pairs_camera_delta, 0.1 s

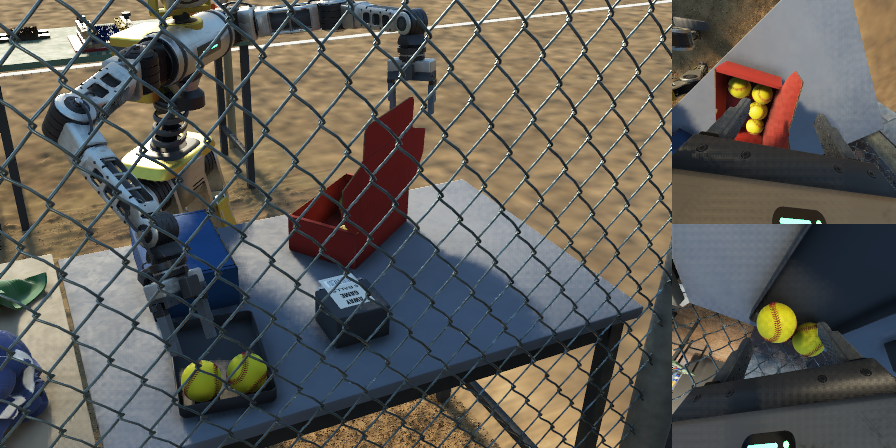R -259 210 1352, 30 95 5, 47 -19 87, 89. L 189 -290 1871, 4 93 37, 91 12 -40, 90. Base. Camera 926, 0 -88 -47

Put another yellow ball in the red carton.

R: position x=-4 y=+7 z=-10 rotation rx=-1.1 ry=-0.5 rz=-0.6 | L: position x=+0 y=+0 z=+0 | base forward=+0 left=+0 turn_left=+0.0
